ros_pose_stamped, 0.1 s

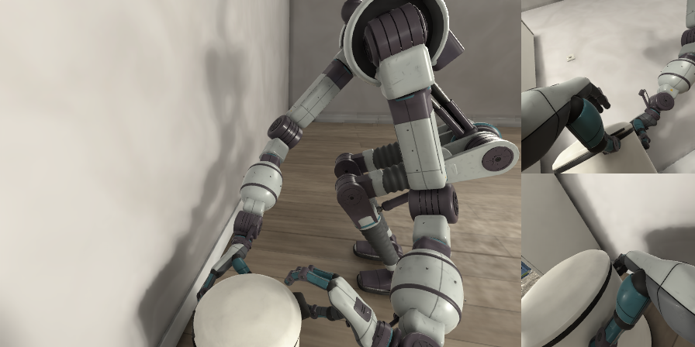R 496 528 289, -50 71 -50, 82 58 0, 119, tips 21 -29 143, 30 147 142, 6 140 149. L 323 545 385, 88 -29 -37, -36 11 -93, 70, tips 22 -13 153, 30 -103 155, 6 -103 154. Camera 297 1028 923, 21 -88 -42, -98 -22 -3
right_pose: {position: {x: 0.4963, y: 0.5277, z: 0.2886}, orientation: {x: -0.399, y: -0.769, z: -0.229, w: 0.445}}
right_gripper: {position: 0.1190}
right_thumb: {thumb_x: 0.0211, thumb_y: -0.0288, thumb_z: 0.1429}
right_index: {index_x: 0.0298, index_y: 0.1474, index_z: 0.1421}
right_middle: {middle_x: 0.0057, middle_y: 0.1401, middle_z: 0.1492}
left_pose: {position: {x: 0.3226, y: 0.5453, z: 0.3848}, orientation: {x: -0.489, y: 0.669, z: -0.454, w: 0.327}}
left_gripper: {position: 0.0704}
left_thumb: {thumb_x: 0.0217, thumb_y: -0.0126, thumb_z: 0.1532}
left_index: {index_x: 0.0297, index_y: -0.1032, index_z: 0.1549}
left_middle: {middle_x: 0.0060, middle_y: -0.1035, middle_z: 0.1545}

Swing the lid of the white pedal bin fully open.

right_pose: {position: {x: 0.4960, y: 0.5279, z: 0.2885}, orientation: {x: -0.398, y: -0.769, z: -0.228, w: 0.445}}
right_thumb: {thumb_x: 0.0213, thumb_y: -0.0264, thumb_z: 0.1442}
right_index: {index_x: 0.0298, index_y: 0.1449, index_z: 0.1431}
right_middle: {middle_x: 0.0058, middle_y: 0.1395, middle_z: 0.1490}
left_pose: {position: {x: 0.3235, y: 0.5459, z: 0.3980}, orientation: {x: -0.492, y: 0.667, z: -0.453, w: 0.329}}
left_gripper: {position: 0.0706}
left_thumb: {thumb_x: 0.0217, thumb_y: -0.0123, thumb_z: 0.1532}
left_index: {index_x: 0.0297, index_y: -0.1031, index_z: 0.1549}
left_middle: {middle_x: 0.0060, middle_y: -0.1033, middle_z: 0.1544}
